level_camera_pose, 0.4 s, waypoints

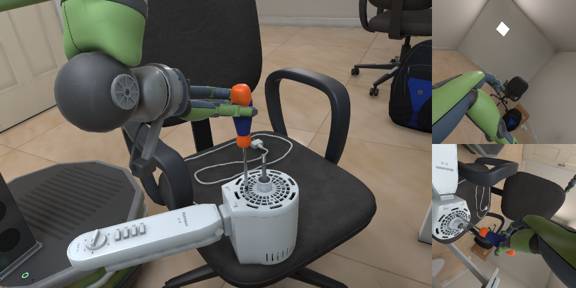R 30 225 478, 90 30 32, -40 22 89, 21, tips 25 48 145, 21 88 145, 5 79 147. L -295 -27 1282, 96 27 -11, -15 12 -98, 118, tips 15 27 141, 23 -110 144, 6 -110 144. Camera 987, -5 52 86, 100 10 0
R507556370590530532460522589021t500500500i500500500m500500500 L426493570596527489485512402118t500500500i500500500m500500500

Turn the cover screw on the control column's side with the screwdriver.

R507557370591531529464524590006t502538486i502475497m501484495
